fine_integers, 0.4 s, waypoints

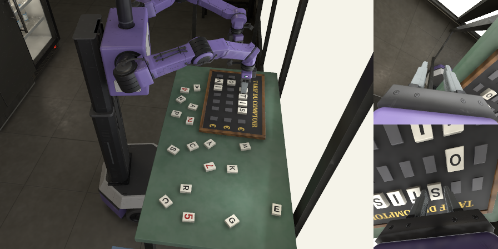R 595 29 858, 0 0 -100, 21 98 0, 41. L 589 324 883, 0 0 -100, 20 -98 0, 41. Base. Camera 236 -1226 1896, 4 70 -72, 100 -5 1
59538,2950,85845,3282,31242,16,4100,58853,32429,88309,-31231,-3100,-47,4100,0,0,0

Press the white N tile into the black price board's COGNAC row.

55407,2454,87946,4463,31078,21,4100,58814,32426,88305,-31242,-3068,36,4100,-6,0,-10
